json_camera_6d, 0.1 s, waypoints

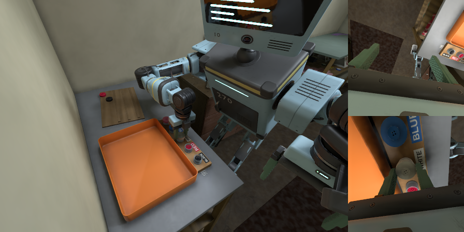R 33 89 771, -3 76 65, 87 -29 39, 41. L 244 162 327, -2 76 64, -62 -52 59, 110. Base. Camera 628, 3 -76 -65
{"right": {"position": [0.033, 0.089, 0.771], "rotation": [-0.486, -0.580, 0.654, 0.874, -0.294, 0.388], "gripper": 0.041}, "left": {"position": [0.244, 0.162, 0.327], "rotation": [-0.784, 0.386, -0.486, -0.620, -0.517, 0.590], "gripper": 0.110}, "base": [0.000, 0.000, 0.000]}

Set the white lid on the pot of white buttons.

{"right": {"position": [0.032, 0.092, 0.773], "rotation": [-0.487, -0.580, 0.654, 0.873, -0.292, 0.391], "gripper": 0.051}, "left": {"position": [0.244, 0.161, 0.328], "rotation": [-0.784, 0.386, -0.485, -0.620, -0.522, 0.586], "gripper": 0.110}, "base": [0.000, 0.000, 0.000]}
